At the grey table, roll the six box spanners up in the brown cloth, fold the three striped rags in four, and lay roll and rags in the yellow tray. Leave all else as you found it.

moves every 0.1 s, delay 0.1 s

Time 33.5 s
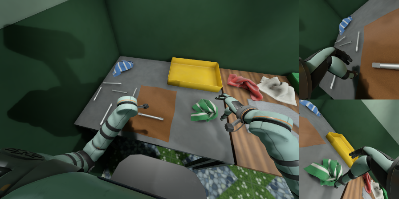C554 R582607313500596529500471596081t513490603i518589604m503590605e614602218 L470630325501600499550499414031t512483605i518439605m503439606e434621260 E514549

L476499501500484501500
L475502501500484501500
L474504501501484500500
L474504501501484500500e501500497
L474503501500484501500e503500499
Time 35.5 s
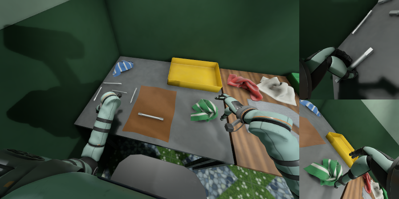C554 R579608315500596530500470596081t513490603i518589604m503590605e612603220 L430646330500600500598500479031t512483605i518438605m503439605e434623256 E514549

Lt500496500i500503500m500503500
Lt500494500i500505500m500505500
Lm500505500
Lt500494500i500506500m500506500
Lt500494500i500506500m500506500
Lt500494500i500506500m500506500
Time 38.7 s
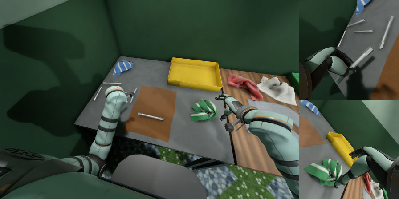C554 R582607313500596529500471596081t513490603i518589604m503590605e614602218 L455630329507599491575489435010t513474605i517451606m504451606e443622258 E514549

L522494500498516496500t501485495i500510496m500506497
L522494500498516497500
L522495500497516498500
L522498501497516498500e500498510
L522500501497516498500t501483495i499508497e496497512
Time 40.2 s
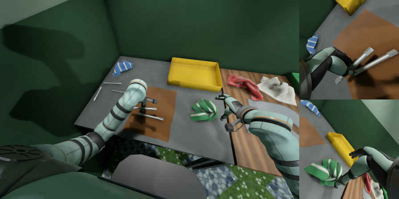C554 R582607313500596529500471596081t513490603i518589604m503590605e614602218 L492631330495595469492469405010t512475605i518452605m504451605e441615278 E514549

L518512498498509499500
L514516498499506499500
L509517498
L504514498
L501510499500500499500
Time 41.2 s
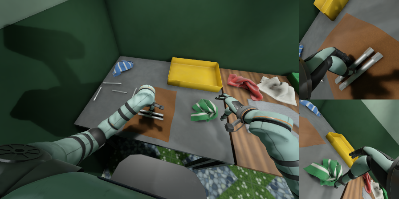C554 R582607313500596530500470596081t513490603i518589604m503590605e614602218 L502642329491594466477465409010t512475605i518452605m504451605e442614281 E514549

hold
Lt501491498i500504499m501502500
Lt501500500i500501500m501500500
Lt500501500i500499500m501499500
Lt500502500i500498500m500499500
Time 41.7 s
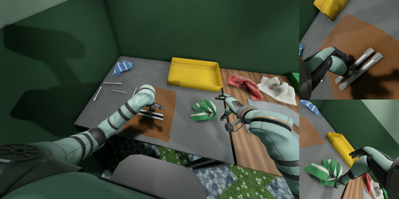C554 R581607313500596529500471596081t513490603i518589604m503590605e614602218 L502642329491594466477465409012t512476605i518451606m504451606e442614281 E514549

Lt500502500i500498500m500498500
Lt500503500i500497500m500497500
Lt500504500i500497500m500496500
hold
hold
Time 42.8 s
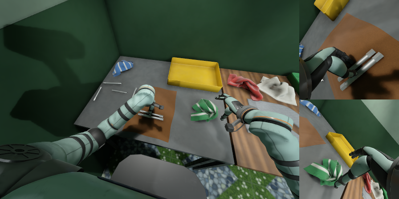C554 R581607313500596529500471596081t513490603i518589604m503590605e614602218 L501641329491594467477466409028t512482605i518443605m504442605e442614281 E514549

L492483505t500501499
L484483512503499499500
L477485518504498499500t500499500
L471489523505498499500
L468491526507499499500
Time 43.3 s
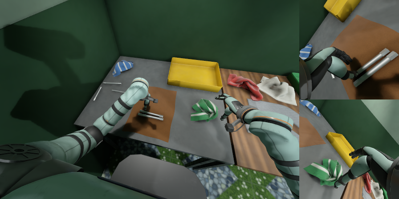C554 R581607313500596530500470596081t513490603i518589604m503590605e614602218 L494634336493595471478470407032t513483604i518439606m504439605e438612283 E514549

L467492527507498499500
L466492527507498499500
L466493527507498498500
L466493527507498498500
L466493527507498499500
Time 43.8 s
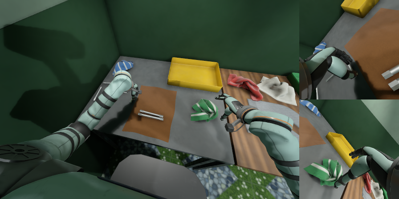C554 R582607313500596529500471596081t513490603i518589604m503590605e614602218 L476630352497599484481483403031t513483604i518439606m504439605e425608286 E514549

L467493527507498499500
L467495528506498499500
L467497528506498499500
L468500528505497499500
L468504528504497500500
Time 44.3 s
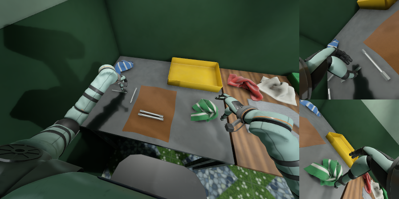C554 R582607313500596529500471596081t513490603i518589604m503590605e614602218 L457628368499600495484495401031t513483604i518439606m504439605e416603287 E514549

L468506528504498500500
L468506528504498500500
L469506528504497500500
L469507528504497500500
L472510525504498500500
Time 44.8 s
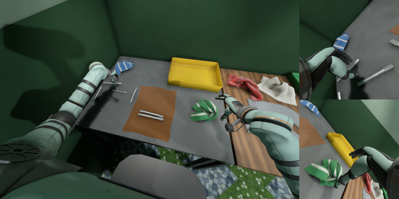C554 R582607313500596529500471596081t513490603i518589604m503590605e614602218 L439632385500600501489501401031t513483604i518439606m504439605e413597292 E514549

L476513520503498500500
L482516513
L489518507501499500500
L495517503
L499513500501500500500
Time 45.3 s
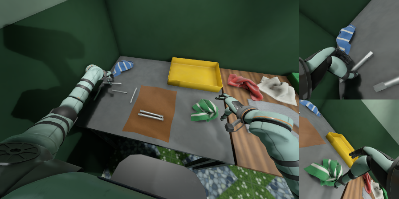C554 R582607313500596529500471596081t513490603i518589604m503590605e614602218 L429642394501600504492504400031t513483604i518439606m504439605e415594296 E514549

L501508499
L501504499
hold
L500503499
hold
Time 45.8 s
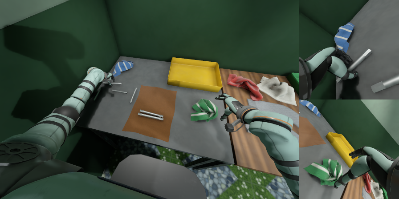C554 R579608315500596530500470596081t513490603i518589604m503590605e612603220 L426645396500600505492505400031t512483604i518439606m504439605e414595299 E514549

hold
Lt501497500i500504499m500502500
Lt501495500i500506499m500504500
Li500505500
Li500504500m500504500
Lt500495500i500504500m500504500
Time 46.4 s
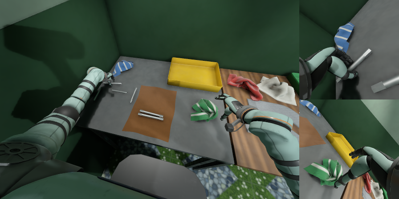C554 R579608315500596530500470596081t513490603i518589604m503590605e612603221 L426645396500600505492505400027t512483604i518444605m504442605e414595299 E514549

Lt500495500i500504500m500504500
Lt500494500i500504501m500504501
Lt501493499i500504500m500504500
Lt501492500i500505500m500505500
Li500507500m500505500
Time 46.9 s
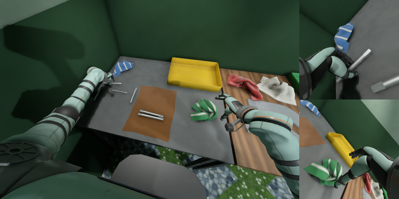C554 R579608315500596530500470596081t513490603i518589604m503590605e612603221 L426645396500600505492505400021t512481605i518449606m504448605e414595299 E514549

Lt500493500m500505500
Lt500492499i500505499m500505500
Lt500497499i500501499m500505500
Lt501492498i500505498m500501499
Lt501487496i499508497m500502498
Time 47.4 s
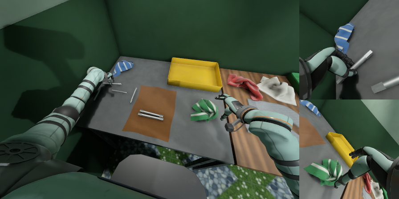C554 R579608315500596530500470596081t513490603i518589604m503590605e612603221 L426645396500600505492505400012t512479605i518454606m504454606e414595299 E514549

Lt502481495i499511496m500503497
hold
Li499511496
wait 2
L500501499
L500497499
L501490499
L502484498
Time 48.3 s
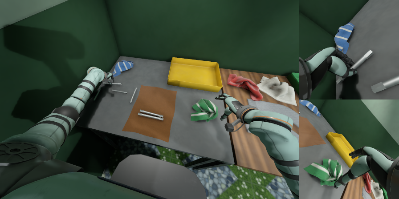C554 R579608315500596529500471596081t513490603i518589604m503590605e612603220 L426645396500600505492505400010t512477605i518454606m503454604e414595299 E514549

L505481495t501493498i499506498m500501500
L509481492499501500500
L516484486497501500500t501497500i500504499
L523487481496501501500t500500502i500499501m500502502
L529489477495502501500t500499502
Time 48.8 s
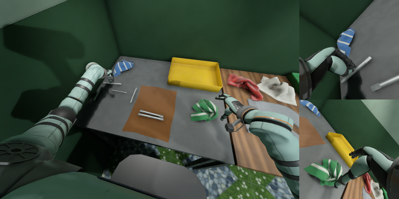C554 R582607313500596529500471596081t513490603i518589604m503590605e614602218 L435635390500600502491502400000t513468603i518460605m504456604e414595294 E514549

L532490474494502500500t500497501m500502501
L534491473493502500500i500501500
L527493479494502501500t501493497i500505498m500503498
L513496489t501490496i500507497m500503498
Lt501491497i499506498
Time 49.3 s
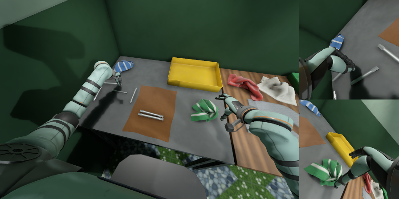C554 R582607313500596529500471596081t513490603i518589604m503590605e614602218 L449631378498600493488493401000t512466605i518458605m503458605e416598292 E514549

Lt501496499i499502499m500501500
hold
L498498500t501499500i500500499m500498501
L496499502501500500500t501507500i501490502m500491501
L493500505t501514500i501482501m499480502
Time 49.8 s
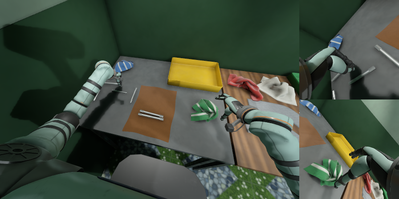C554 R582607313500596529500471596081t513490603i518589604m503590605e614602218 L450631377498600492487492401000t512466605i517459605m503459605e416598292 E514549

L489500508502499500500t501514500i501482501m500486500
L486500510i500486499m500489499
L485501511502499499500i500493499
L484501512503499499500
L483501512503499500500
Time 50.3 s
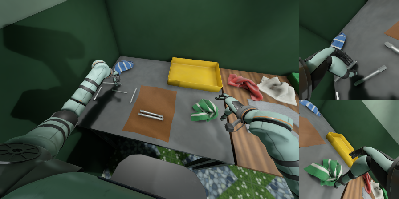C554 R582607313500596529500471596081t513490603i518589604m503590605e614602218 L443632384500600495489495401028t513481605i518440606m503440605e414596294 E514549

L484501512502498500500
L484501512502498499500
L485502511502499500500
L486504509502500500500
L488505508
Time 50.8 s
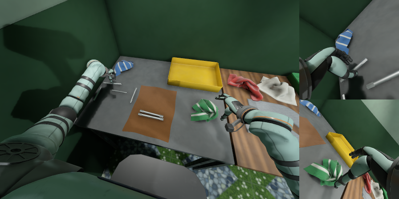C554 R582607313500596529500471596081t513490603i518589604m503590605e614602218 L435634390500600498491498400029t513481605i518440606m503440605e414594296 E514549

L490507506
L492509504501499500500
L494509503
L497509501
L499509500
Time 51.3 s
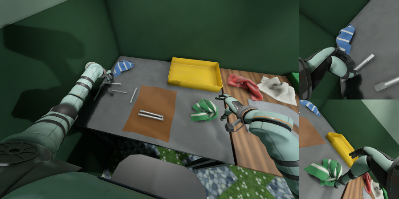C554 R582607313500596529500471596081t513490603i518589604m503590605e614602218 L429639394500600500492500400029t513481605i518440606m503440605e415592298 E514549

L500508500
L500507499
L500505499
L500503499
hold
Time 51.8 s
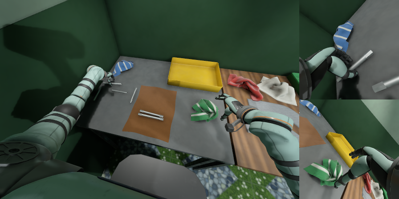C554 R582607313500596529500471596081t513490603i518589604m503590605e614602218 L429644394500600500492500400029t513481605i518440606m503440605e417593299 E514549

hold
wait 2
Lt500495500i500505500m500504500
Lt500494500i500506500m500505500
Lt500494500i500506500
Lt500495500i500507500m500505500
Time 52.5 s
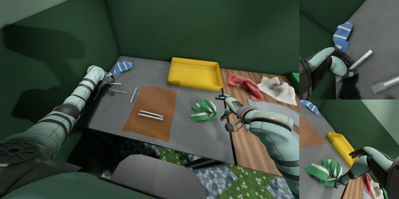C554 R582607313500596529500471596081t513490603i518589604m503590605e614602218 L429644394500600500492500400020t513477605i518444606m503444605e417593299 E514549

Lt500495499i500506499m500505500
Lt500494499i500507499m500505500
Lt500497500m500505500
Li499501500m501500500
Lt501490497i499505498m500502499
Lt502483494i499509496m500504498
Lt502480492i499512495m500506497
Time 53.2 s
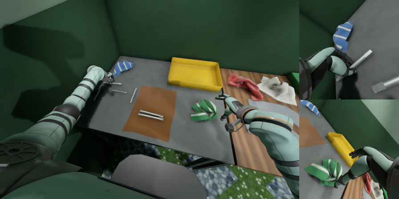C554 R582607313500596529500471596081t513490603i518589604m503590605e614602218 L429644394500600500492500400013t513474605i518450606m504448605e417593299 E514549

Lt502482493
Lt502482493i499513495m501507497
hold
hold
L500496499
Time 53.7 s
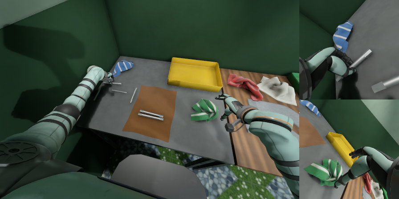C554 R582607313500596529500471596081t513490603i518589604m503590605e614602218 L429644394500600500492500400010t513472604i517450605m504449605e417593299 E514549

L501493499
L501487499
L502482498
L506481494499501500500
L512482490
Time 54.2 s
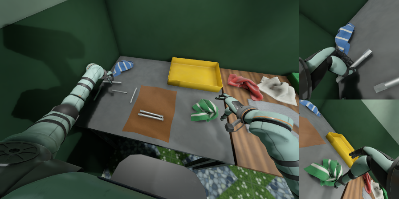C554 R582607313500596529500471596081t513490603i518589604m503590605e614602217 L430639394500600500491500400009t513472604i517450605m504449605e415592298 E514549

L519485484498501501500
L525488478496502501500
L530489475495502500500
L532491474495502500500
L532491473495502500500
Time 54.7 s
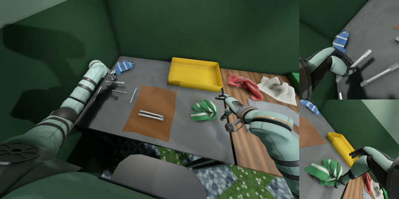C554 R582607313500596529500471596081t513490603i518589604m503590605e614602218 L441633384499600495489495401009t513472604i517450605m504449605e415596294 E514549

L533491473495502500500
L533491473495502500500
L532492473495502501500
L533493472495503501500
L533494472495503500500
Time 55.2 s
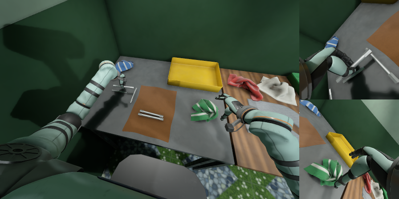C554 R582607313500596529500471596081t513490603i518589604m503590605e614602218 L458629370498599487486486402009t513472604i517450605m504450605e418600292 E514549

L533497472495503500500t501483494
L532500473495503501500
L532501472495503501500
L532502472495503501500
L532502472495504501500
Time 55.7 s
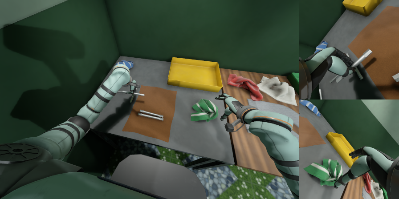C554 R582607313500596529500471596081t513490603i518589604m503590605e614602218 L476628354495597478481478404009t513472604i517450605m504450605e426605290 E514549

L532502472495504500500
L532503473495503500500
L530504474495503501500
L528508477496503501500
L524513482497502500500
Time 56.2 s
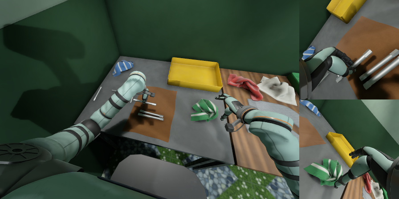C554 R582607313500596529500471596081t513490603i518589604m503590605e614602218 L496631338491595469475468409009t513472604i517450605m504450605e439609288 E514549

L517516488
L511517493
L505515497
L501510499500500500500
L499506499
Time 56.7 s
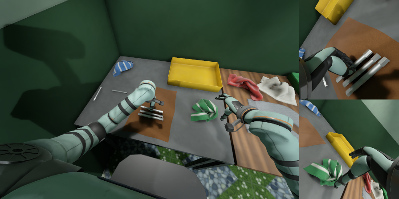C554 R581607313500596529500471596081t513490603i518589604m503590605e614602218 L503640333490594467473466410009t513472604i517450605m504450605e441611286 E514549

L499503499
hold
hold
hold
Lt500491497i500506498m500503499
Lt501500500i500501500m500501500
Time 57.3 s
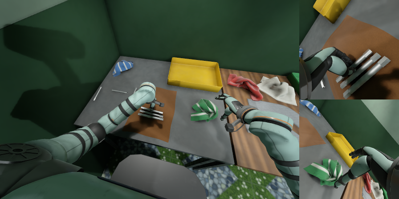C554 R581607313500596529500471596081t513490603i518589604m503590605e614602218 L503642333490594467474466410010t513472604i517450605m504450605e441611286 E514549

Lt500501500i500499500m500499500
Lt500501500i500498500m500498500
Lt500502500i500498500m500497500
Lt500503500i500496500m500496500
Li501497500
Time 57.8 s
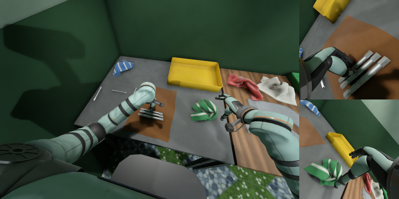C554 R581607313500596529500471596081t513490603i518589604m503590605e614602218 L503642333490594467474466410014t513474604i517448605m504447605e441611286 E514549

Li501497500
hold
hold
hold
L499495499t500505500i500496500m500495500
L498491500
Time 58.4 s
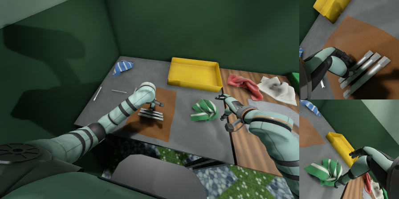C554 R581607313500596529500471596081t513490603i518589604m503590605e614602218 L503642333490594467474466410019t513476604i518445605m504445605e441611286 E514549

L498487501500499500500
L496483501501497500500
L494483503503494500500i500499500
L493486505504490501500
L491491506505487501500
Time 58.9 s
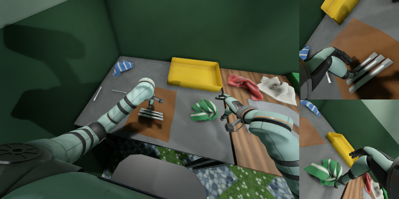C554 R581607313500596529500471596081t513490603i518589604m503590605e614602218 L501635335492595469480469407028t513481604i518441605m504440605e442611286 E514549

L490494508506485501500
L489495508506484501500
L490495508506484501500
L490494508507484502500
L490494508507484502500
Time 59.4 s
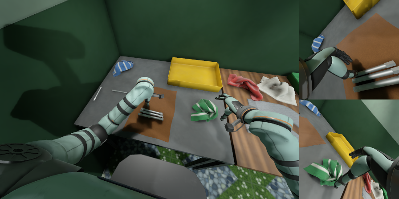C554 R581607313500596529500471596081t513490603i518589604m503590605e614602218 L496632340498598479509479403028t513481604i518440605m504440605e443612284 E514549

L490495508507484501500
L490495508506484501500
L490495508506485502500
L490495508507485502500e505499501
L490495508507484501500e505499502
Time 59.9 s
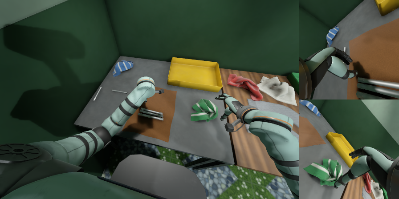C554 R581607313500596529500471596081t513490603i518589604m503590605e614602218 L491630345500600491539491408028t513481604i518440605m504440605e447613282 E514549

L490495509506484501500
L490497509504484501500
L489500510503483501500
L488502511502483501500
L488503512501483501500
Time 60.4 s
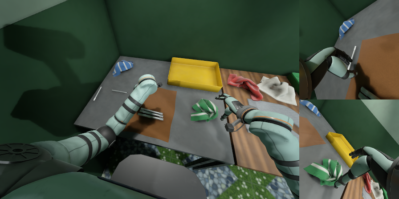C554 R581607313500596529500471596081t513490603i518589604m503590605e614602218 L485629351500600499566499425028t513481604i518440605m504440605e452613283 E514549

L488503512501483500500
L488504512501483500500e508493509
L488504512500483500500
L487503512500483500500
L487503512501483500500
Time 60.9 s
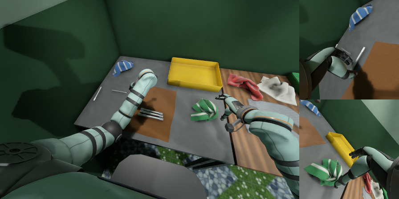C554 R581607313500596529500471596081t513490603i518589604m503590605e614602218 L479632359500600499587500451028t513481604i518440605m504440605e459609286 E514549

L488505512501484500500
L488508510500487500500
L488511508500489500500
L491514505501493500500
L494515503501496500500
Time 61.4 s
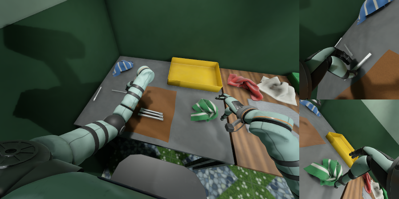C554 R581607313500596529500471596081t513490603i518589604m503590605e614602218 L473638365500600500597500476028t513481604i518440605m504440605e463604292 E514549

L496513501
L498510499500500500500
L499507499
L499503499e495498503
L499500499
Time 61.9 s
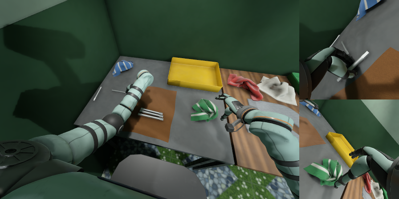C554 R581607313500596529500471596081t513490603i518589604m503590605e614602218 L472644365500600500597500478028t513481604i518440605m504440605e461604293 E514549

hold
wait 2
Lt500495500i500505500m500504500
hold
Li500505500m500504500
Lt500496500i500505500m500504500
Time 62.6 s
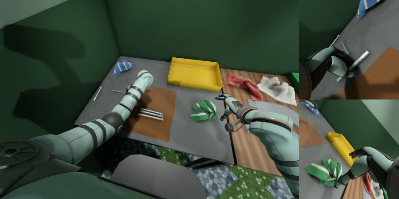C554 R581607313500596529500471596081t513490603i518589604m503590605e614602218 L471645365500600500597500478022t513478604i518444605m504443605e460604293 E514549

Lt500497500i500505500m500504500
Lt500497500i500505500m500504500
Lt500496500i500505500m500504500
Lt500496500m500504500
Lt500501500i500500499m500504500
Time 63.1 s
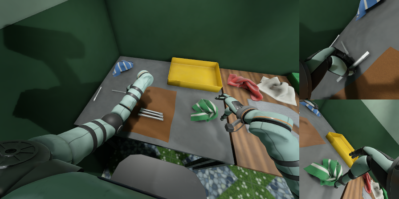C554 R581607313500596529500471596081t513490603i518589604m503590605e614602218 L471645365500600500597500478012t513474605i518450606m504448605e460604293 E514549

Lt500498499i500503499m499500500
Lt500491497i500507498m500501499
Lt501483495i499511497m500503498
Lt502480493i499513495m500506497
Lt502483494i499511495m500504498
Lt501490497i500508497m500502499
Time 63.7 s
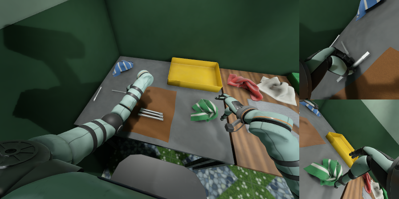C554 R581607313500596530500470596081t513490603i518589604m503590605e614602218 L472644365500600500597500478007t513471604i518452605m503451604e460604293 E514549

Lt501495498i500505498m501500500
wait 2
L500497499
L500493499
L500487499t500494499i499504499m499500500
L501483499500501500500
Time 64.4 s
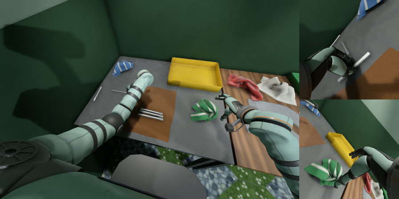C554 R581607313500596529500471596081t513490603i518589604m503590605e614602218 L472643365500600500597500478005t513470603i518453605m504451604e460604293 E514549

L503482496500503500500t500497500i500501500
L504483493500506500500t500497499i500502499m500501500
L506486490500510500500t499501502i500501501m500503501
L508489488500514500500t499500502i500501501
L509492487500516500500i500502501m500504500
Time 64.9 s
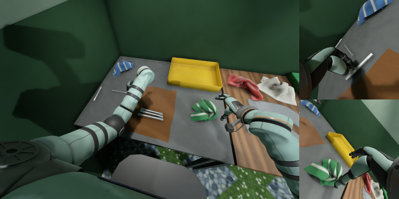C554 R581607313500596529500471596081t513490603i518589604m503590605e614602218 L474635363500600500595500468000t513466603i518456604m503452605e462606290 E514549

L505495490500510500500t500496500m500505500
L501498496500503500500t501495498i500503499m500501499
Lt501487496i499508497m500503499
Lt502481492i499513494m500505497
Lt501490496i499508497m500503499
